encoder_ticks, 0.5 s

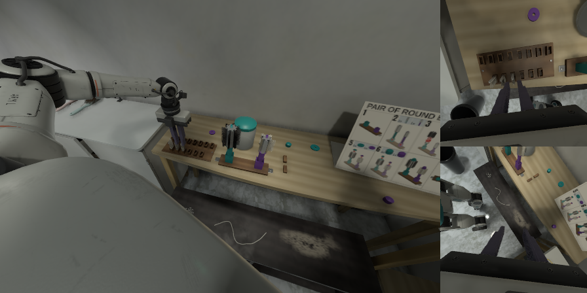R joints 118 64 -98 104 -65 89 -29, 443 -263 328, 9 28 -96, 95 -32 0, 51. L joints 104 77 -124 88 -86 70 33, 421 509 84, 0 0 -100, 38 -92 0, 21. Torso joints 326. Base. Head 38 46. Camera 134 50 577, 55 43 -72, 61 -79 0
3392,2776,929,3232,1305,3057,1717,51,3236,2919,640,3055,1068,2849,2420,21,326,0,0,2048,2479,2569

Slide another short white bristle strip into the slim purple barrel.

3391,2776,929,3232,1305,3057,1717,51,3198,2904,633,3039,1071,2803,2419,21,326,0,0,2048,2477,2569
